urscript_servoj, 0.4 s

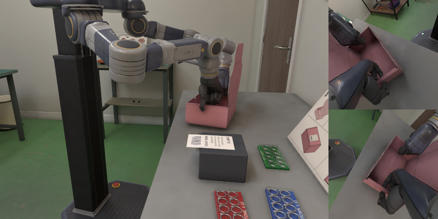R joints 34 75 -86 87 83 -79 -32, 467 -105 857, -4 -36 -93, 10 93 -36, 3, tips 17 33 107, 19 55 107, 7 45 62, -10 43 56, -22 42 51. L joints 36 77 -92 80 96 -71 -57, 488 116 837, 4 23 -97, 11 97 23, 3, tips 19 -33 107, 20 -54 103, 6 -48 66, -10 -43 56, -22 -41 51. Torso joints 533. Base. Camera 588 -972 1158, -28 91 -32, 96 29 -1
servoj([0.5876, 1.3024, -1.5066, 1.5214, 1.4413, -1.3825, -0.5561]) # right
rq_move(248) # right
set_thumb([0.017, 0.033, 0.107]) # right
set_index([0.019, 0.055, 0.107]) # right
set_middle([0.007, 0.045, 0.062]) # right
set_ring([-0.010, 0.043, 0.056]) # right
set_little([-0.022, 0.042, 0.051]) # right
servoj([0.6355, 1.3363, -1.6065, 1.3935, 1.6769, -1.2432, -0.9864]) # left
rq_move(247) # left
set_thumb([0.019, -0.033, 0.107]) # left
set_index([0.020, -0.054, 0.103]) # left
set_middle([0.006, -0.048, 0.066]) # left
set_ring([-0.010, -0.043, 0.056]) # left
set_little([-0.022, -0.041, 0.051]) # left
set_torso([0.533])
set_base([0.000, 0.000, 0.0000])

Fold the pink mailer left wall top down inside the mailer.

servoj([0.5909, 1.3075, -1.5061, 1.5298, 1.4448, -1.3765, -0.5520]) # right
rq_move(240) # right
set_thumb([0.017, 0.031, 0.108]) # right
set_index([0.019, 0.057, 0.106]) # right
servoj([0.6242, 1.3462, -1.6128, 1.3897, 1.6805, -1.2501, -0.9650]) # left
rq_move(242) # left
set_thumb([0.019, -0.031, 0.107]) # left
set_index([0.020, -0.053, 0.103]) # left
set_middle([0.006, -0.049, 0.066]) # left
set_ring([-0.010, -0.044, 0.055]) # left
set_little([-0.021, -0.042, 0.052]) # left
set_torso([0.534])
set_base([0.000, 0.000, 0.0011])
